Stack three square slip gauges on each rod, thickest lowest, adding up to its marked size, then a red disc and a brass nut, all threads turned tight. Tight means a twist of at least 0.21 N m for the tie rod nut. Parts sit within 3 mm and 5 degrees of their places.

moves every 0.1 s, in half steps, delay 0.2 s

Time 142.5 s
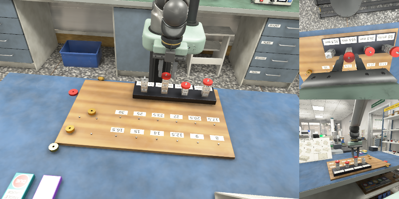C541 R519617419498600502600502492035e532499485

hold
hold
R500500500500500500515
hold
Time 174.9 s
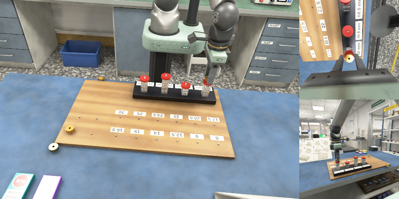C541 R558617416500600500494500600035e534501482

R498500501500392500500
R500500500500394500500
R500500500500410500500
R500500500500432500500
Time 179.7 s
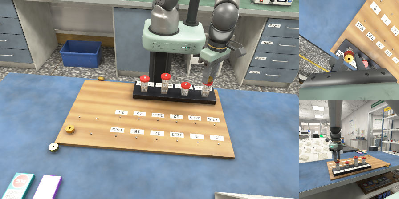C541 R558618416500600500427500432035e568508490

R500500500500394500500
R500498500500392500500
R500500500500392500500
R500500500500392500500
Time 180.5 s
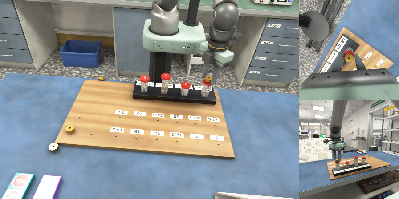C541 R558618416500600500565500424035e554503487

R500500500500392500500
R500500500500392500500
R500500500500392500500
R500500500500392500500
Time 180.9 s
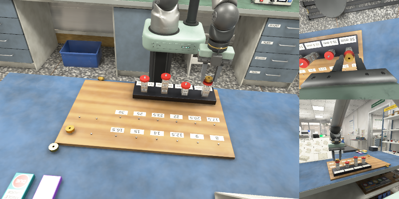C541 R558618416500600500600500497035e547502486

R500500500500392500500
R500500500500392500500
R500500500500392500500
R500500500500392500500e478502494
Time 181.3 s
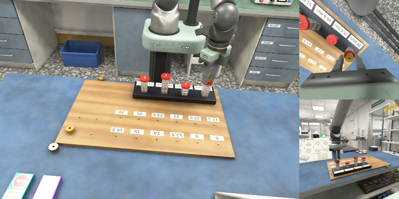C541 R558618416500600500570500572035e540501484

R500500500500392500500
R500500500500392500500
R498500501500392500500
R500500500500392500500
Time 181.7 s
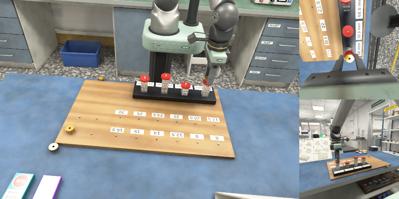C541 R558618416500600500494500600035e535501482

R500500500500392500500
R500500500500396500500
R500500500500412500500
R500500500500432500500
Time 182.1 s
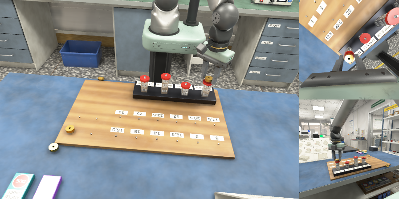C541 R558618416500600500422500563035e528502480

R500500500500462500500
hold
hold
R500500500
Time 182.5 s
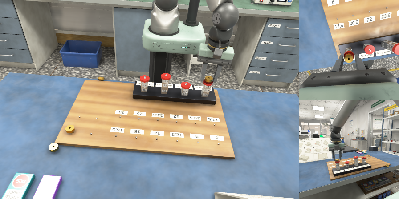C541 R558618416500600500401500516035e524503479

R500500500500500500465
R500500500500504500500
R500500500500512500500
R500500500500532500500
R500500500500556500500
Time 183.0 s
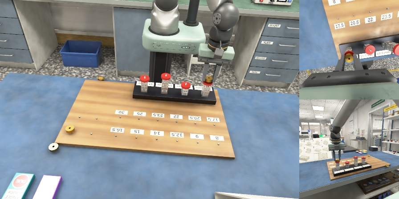C541 R558618416500600500401500517025e524503479

R500500500500582500500
R500500500500600500500e533494512
R500500500500606500500
R500500500500606500500
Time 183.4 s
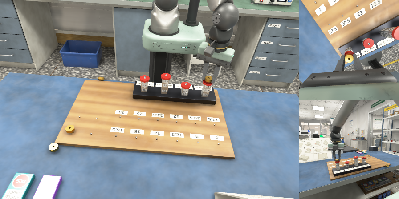C541 R558618416500600500417500555025e527502480

R500500500500608500500
R500500500500608500500
R500500500500608500500
R501500497500608500500
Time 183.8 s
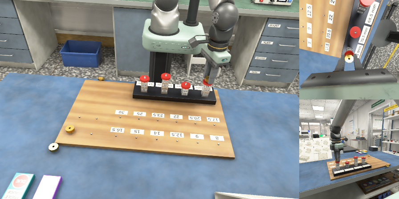C541 R558618416500600500483500599025e534501482

R501500497500608500500
R501500497500608500500
R501500497500608500500
R499500498500608500500e534502507
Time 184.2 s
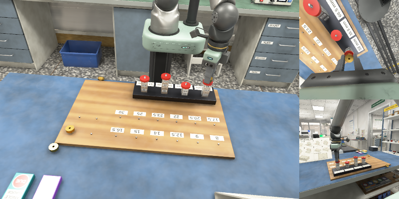C541 R558618417500600500561500579025e540501484

R499500498500608500500
R499500498500608500500
R498500496500608500500
R498500496500608500500
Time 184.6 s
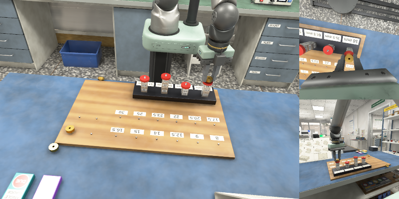C541 R558618417500600500600500508025e547502486

R498500496500608500500
R498500496500608500500
R498500496500608500500
R497500499500608500500e539512509
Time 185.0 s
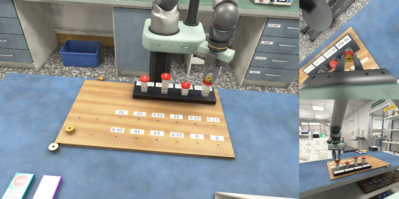C541 R558618417500600500573500432025e553503487

R497500499500610500500
R497500499501610502500
R497500499501608502500
R497500499501604502500
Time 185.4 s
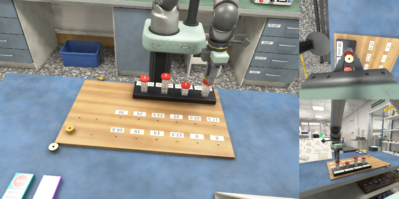C541 R558618416501600500499500400025e561505489

R497500499500590500500
R497500499500568500500
R497500499501538502500
hold
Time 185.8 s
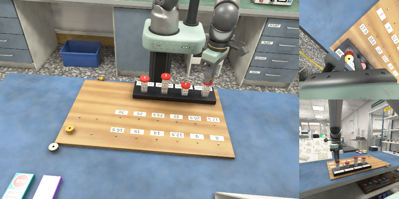C541 R558618416500600500430500429025e568508490

hold
hold
R498500501500496500510
R498500501500490500500
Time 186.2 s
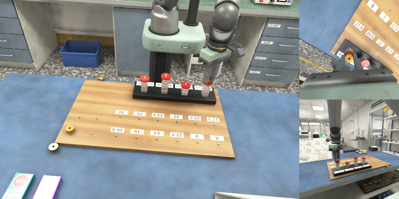C541 R558618416500600500419500442025e570509491

R500500500500476500500
R500500500501458502500
R498500501501432502500
R500500500500408500500
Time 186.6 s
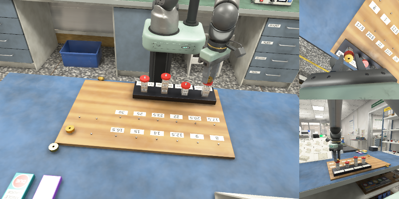C541 R558618416500600500424500435035e569508491

R500500500500398500500
R500500500500398500500
R500500500500398500500
R500500500500396500500
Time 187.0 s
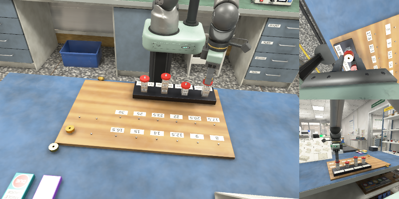C541 R558618416500600500478500403035e562506489

R500500500500396500500
R500500500502398499500e475494493
R500500500502398499500
R500500500500396500500
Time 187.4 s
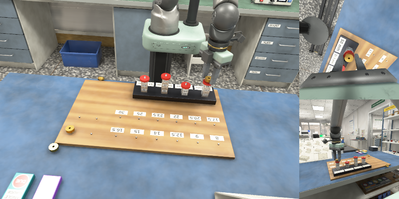C541 R558618416500600500554500416035e555503488

R500500500500396500500
R500500500500396500500
R500500500500398500500
R500500500500398500500
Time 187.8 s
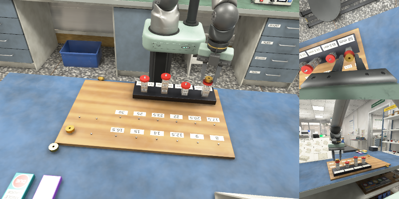C541 R558618416500600500598500479035e549502486

R500500500500396500500
R500500500500396500500
R500500500500398500500
R500500500500398500500
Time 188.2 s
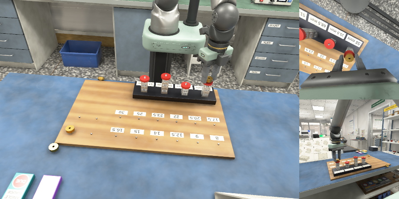C541 R558618416500600500583500555035e542501484

R500500500500396500500
R500500500500396500500
R500500500500398500500e480502494
R500500500500402500500
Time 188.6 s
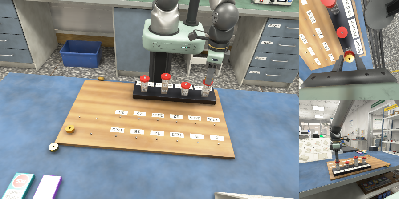C541 R558618416500600500519500598035e536501483

R501500502500422500500
R498500501500450500500
R500500500500476500500
hold
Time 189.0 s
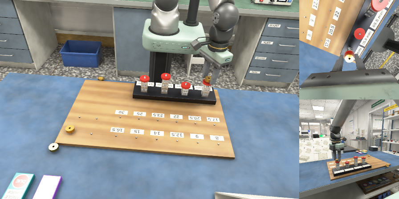C541 R558618416500600500451500587035e531502481

hold
R500500500500500500500
hold
R500500500500500500465
hold
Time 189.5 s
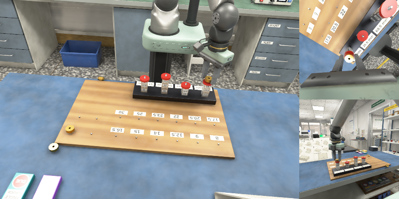C541 R558618416500600500441500581035e530502481

hold
hold
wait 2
R500500500500520500500
R500500500500544500500
